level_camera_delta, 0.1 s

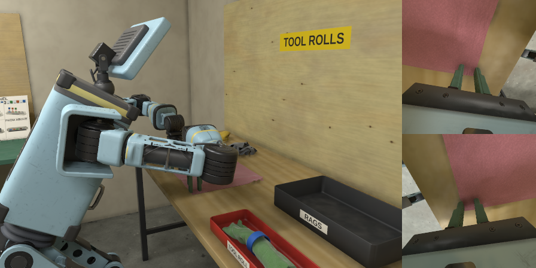R -35 485 1125, 0 100 1, 92 0 39, 24. L -122 487 1344, 0 100 0, -93 0 -38, 24. Base. Camera 501, -1 24 97, 100 2 0

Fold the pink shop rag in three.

R500503500 L500502500 B500500500
